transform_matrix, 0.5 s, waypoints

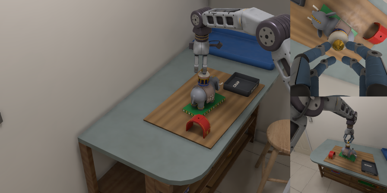R 917 -235 227, 1 0 -100, -47 88 -1, 31, tips 18 -24 146, 18 23 146, -18 14 144, -18 -14 144. Base. Camera 244 1106 1131, 49 -66 -58, -82 -57 -5
matrix: -0.883 -0.470 0.009 0.917 -0.470 0.883 -0.004 -0.235 -0.006 -0.008 -1.000 0.227; gripper: 0.031; thumb: 0.018 -0.024 0.146; index: 0.018 0.023 0.146; middle: -0.018 0.014 0.144; ring: -0.018 -0.014 0.144
base: 0.000 0.000 0.000

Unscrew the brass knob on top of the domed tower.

matrix: -0.802 0.597 0.007 0.915 0.597 0.802 -0.006 -0.253 -0.009 0.000 -1.000 0.227; thumb: 0.018 -0.024 0.147; index: 0.018 0.023 0.147; middle: -0.018 0.023 0.147; ring: -0.018 -0.023 0.147
